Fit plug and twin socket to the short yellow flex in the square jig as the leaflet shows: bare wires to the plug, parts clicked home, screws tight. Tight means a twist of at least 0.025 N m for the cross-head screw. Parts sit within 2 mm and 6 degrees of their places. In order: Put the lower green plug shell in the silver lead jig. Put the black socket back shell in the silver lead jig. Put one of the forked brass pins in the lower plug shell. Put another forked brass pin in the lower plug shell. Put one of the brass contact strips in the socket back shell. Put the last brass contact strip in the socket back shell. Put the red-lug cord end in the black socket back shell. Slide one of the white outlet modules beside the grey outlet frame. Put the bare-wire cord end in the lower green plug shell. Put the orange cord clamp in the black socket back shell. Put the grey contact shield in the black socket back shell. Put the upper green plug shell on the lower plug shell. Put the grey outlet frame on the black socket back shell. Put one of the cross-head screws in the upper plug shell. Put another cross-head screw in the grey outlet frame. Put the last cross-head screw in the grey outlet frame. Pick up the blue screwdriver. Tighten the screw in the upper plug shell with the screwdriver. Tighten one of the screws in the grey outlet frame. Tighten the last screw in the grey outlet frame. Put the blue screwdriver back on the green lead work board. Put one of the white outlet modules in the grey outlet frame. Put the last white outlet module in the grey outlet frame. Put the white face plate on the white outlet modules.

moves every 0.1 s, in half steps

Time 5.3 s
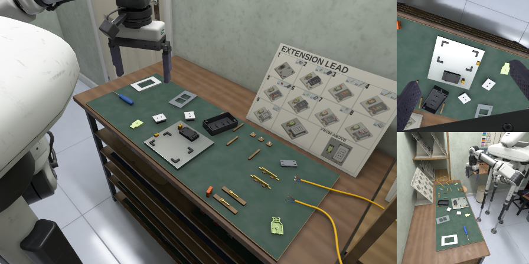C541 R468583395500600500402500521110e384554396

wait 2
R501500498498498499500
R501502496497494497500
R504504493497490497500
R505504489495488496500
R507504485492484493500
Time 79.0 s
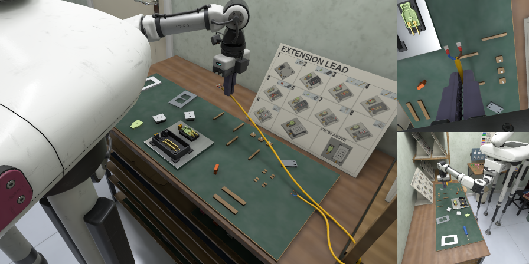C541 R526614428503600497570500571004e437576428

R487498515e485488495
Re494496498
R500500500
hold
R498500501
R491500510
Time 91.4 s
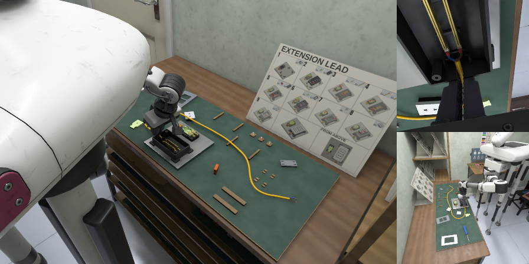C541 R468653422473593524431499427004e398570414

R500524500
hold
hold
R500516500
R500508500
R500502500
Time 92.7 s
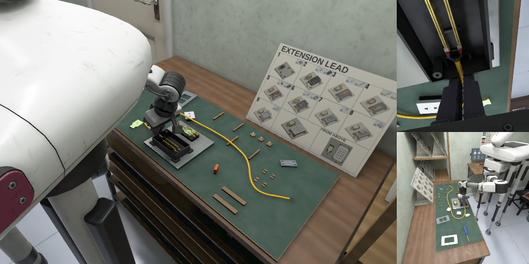C541 R468652422474594524431499427004e398570413

R500506500500500500510
R500504500500500500509
hold
hold
hold
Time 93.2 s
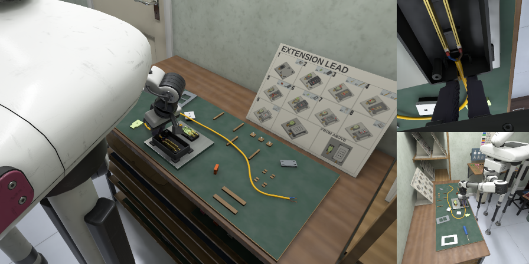C541 R468653422474594524431499427013e398571413

hold
hold
hold
R500488500e502484494
R501474498500500500487e499480491
R502466499498500499500e493482489
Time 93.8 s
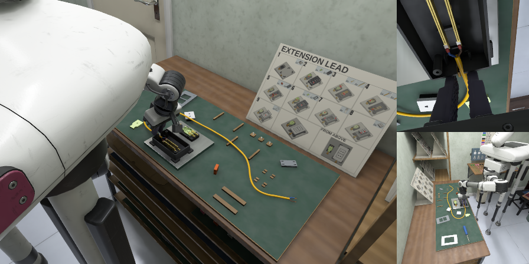C541 R468650422474593524431499427013e398568413

R504470495494500494500
R512484487481500480500
R523498478471500466500
R523504478469498465500
R520506483473498471500
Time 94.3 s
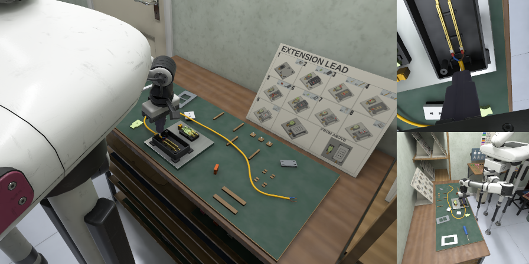C541 R472646418492599507431500427000e388575408

R514508490484500483500
R506510494
hold
hold
hold
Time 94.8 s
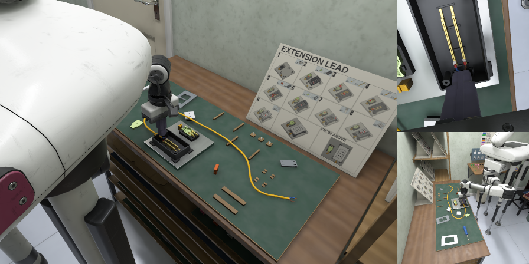C541 R474648417500600500431500427000e385580407

R500512500
R500522500
R500526500e501504502
R500524500
R500520500
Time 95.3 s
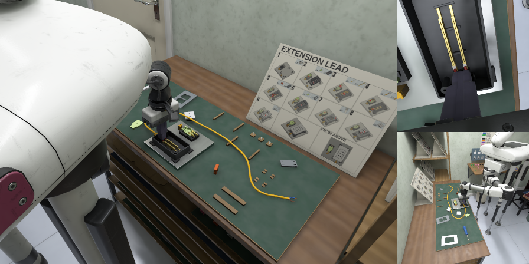C541 R474652417500600501431500427000e385581407

R500520500
R500522500
hold
hold
R501508498
R501494498
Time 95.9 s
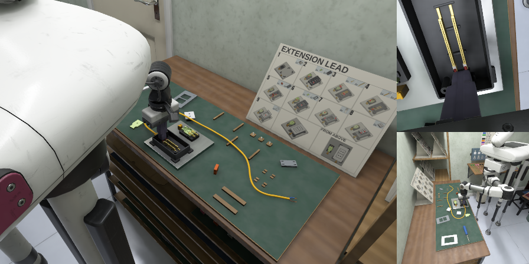C541 R474652417499600501431500427000e385582408

R501478498
R498464501502500501514
R488470511511500512500
R480484519520500523500
R477492522527500529500
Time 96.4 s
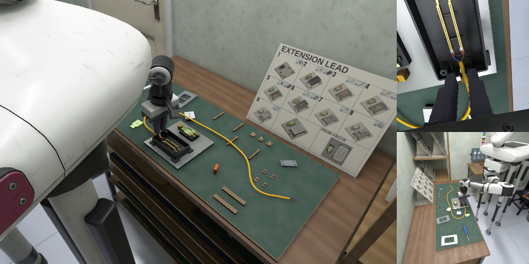C541 R471646420489599510431500427014e388575408

R478496523529500530500e549442517
R485502516519500520500
R491506508510500509500
hold
hold
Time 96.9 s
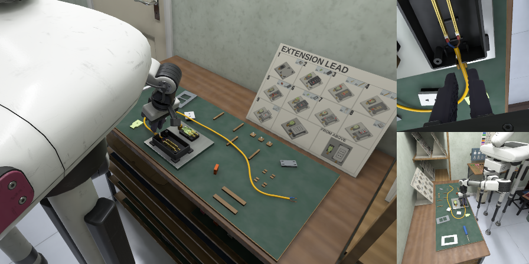C541 R468647422478595521432500427014e394568410

hold
R500512500
R500524500
R500528500
R500524500
R500514500
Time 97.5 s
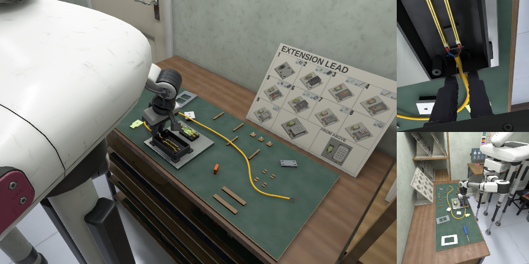C541 R468652422477595521431500427014e395571412

hold
hold
R502500501500500500486
hold
hold
hold
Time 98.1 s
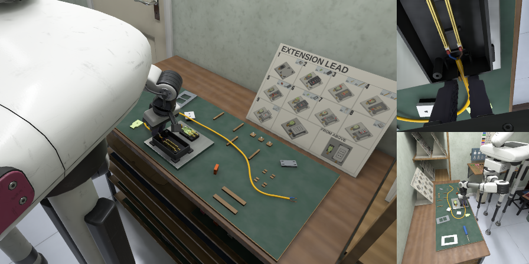C541 R469652422477595521432500427012e395571412

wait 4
R501498502
R501496502
hold
hold
R501494502500500500510
hold
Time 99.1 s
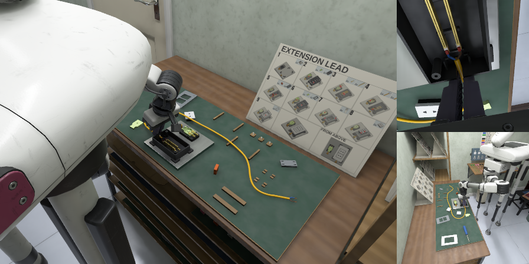C541 R468652422477595520432499427004e395571412

hold
hold
hold
hold
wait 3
R500486500
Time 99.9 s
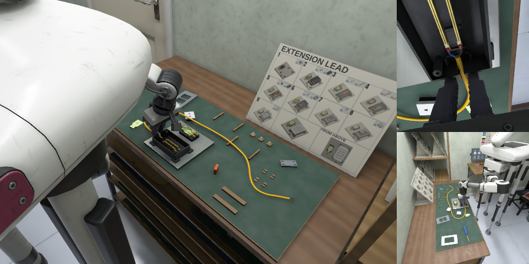C541 R468652422477595521432500427014e395571412

R500470500500500500537
R506460506500502500500
R514462515500508500500
R521474521497530497500e495492494
R524488524493556496500e483510493
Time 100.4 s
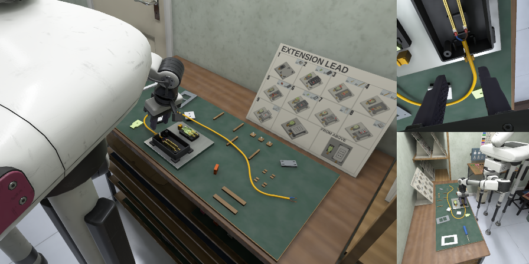C541 R471643425480595522425500433046e395568410

R534498531489576495500e482524497
R546502541487584494500e490532505
R551502547487588496500e497536511
R551502547486592498500e507536517
R549502544485592502500e518532522
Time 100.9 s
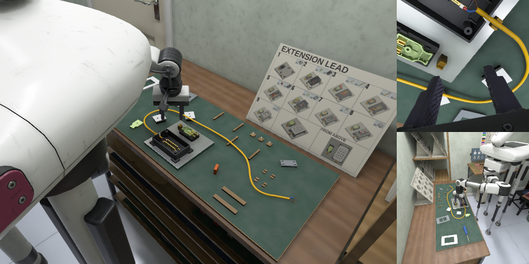C541 R482643435500598519400500501051e393575412

R549500544487592502500e527532527
R547500544486592504500e537528530
R545500543488592507500e546526533
R545500543489590509500e557520534
R543500543491588510500e561516533
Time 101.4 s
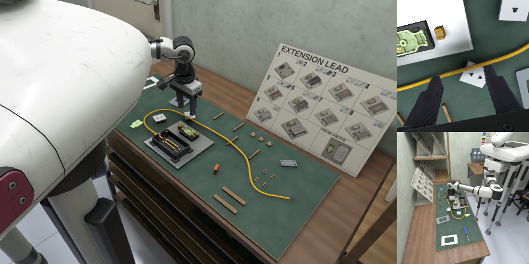C541 R494643446505600505432500574051e404582420

R536500538493582508500e556512528
R526500531496570507500e548506521
R518504522498550506500
R514508515499530504500
R510516509
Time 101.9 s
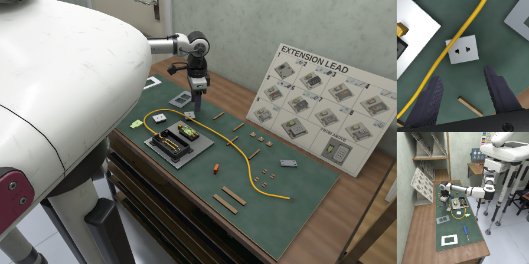C541 R501644453501600500480500598051e415585425

R505520506
R501516502502500501500
hold
hold
hold
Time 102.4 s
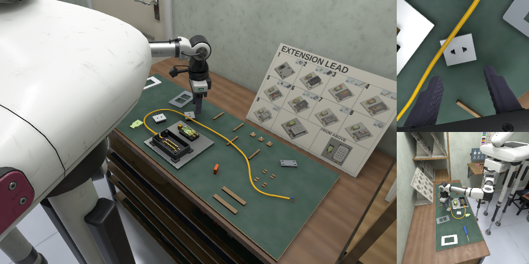C541 R502647454500600500481500598051e416586425

R500514500
R498528499
R498540499
R496540501
R488526498e487506496
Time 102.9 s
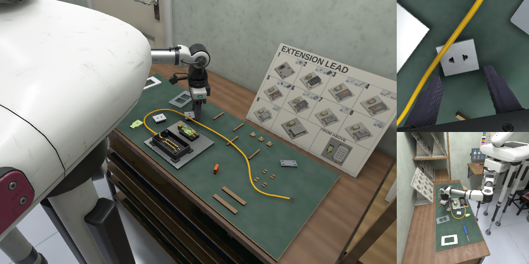C541 R501655454500600500481500598051e416590426

R482510499
R485500500
R494500498498500499500
hold
R500500500500500500460
R500500500500500500460
R500500500500500500460
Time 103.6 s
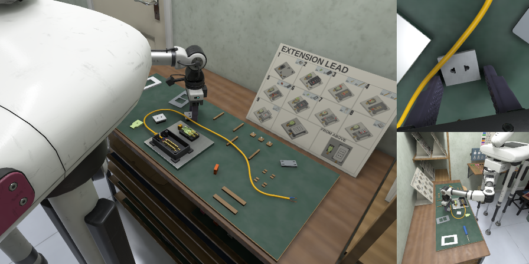C541 R498656454500600500481500598051e413590425

hold
hold
R500500500500500500490
R500500500500500500490
R500500500500500500490
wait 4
R507498511
R517498526
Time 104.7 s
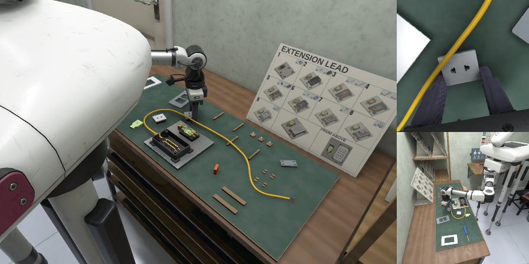C541 R499656455500600500481500598041e414590425

R529498542
R536500553
R539498558e556500515
R535498557e553496512
R526500544
